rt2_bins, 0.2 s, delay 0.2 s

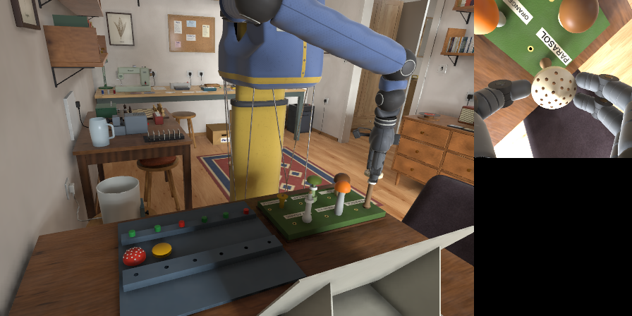R 672 39 906, -9 12 -99, -67 73 15, 54, tips 0 -38 164, 15 38 167, -15 39 166. Base. Camera 1310 -721 1293, -86 35 -36, 37 93 3

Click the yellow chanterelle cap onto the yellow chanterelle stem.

0 127 124 141 128 128 128 161 128 128 128 128 128 128 128 128 128 128 128 128
